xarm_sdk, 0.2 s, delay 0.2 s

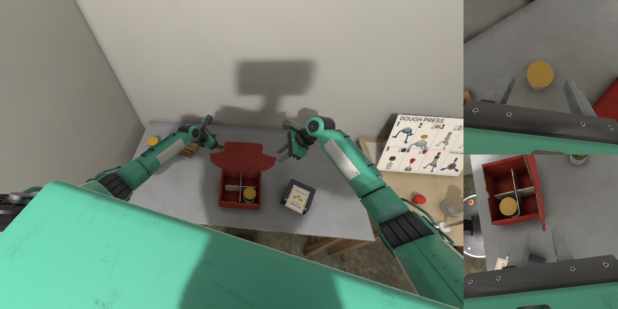R 626 -35 231, -10 47 -88, 98 20 -1, 34. L 700 267 123, 52 -41 -75, -62 -78 0, 76. Base. Camera 125 22 916, 54 16 -83, 29 -96 0
right.set_servo_cartesian([625.8, -34.6, 230.5, -179.5, -28.5, 101.3])
right.set_gripper_position(264)
left.set_servo_cartesian([700.1, 266.9, 122.8, 179.9, -41.6, -38.3])
left.set_gripper_position(588)
base.move(0.0, 0.0, 0.0)

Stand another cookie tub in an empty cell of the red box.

right.set_servo_cartesian([626.3, -35.0, 230.1, -179.5, -28.5, 101.3])
left.set_servo_cartesian([718.0, 246.8, 70.9, 179.9, -41.6, -38.3])
left.set_gripper_position(619)
base.move(0.0, 0.1, 0.0)
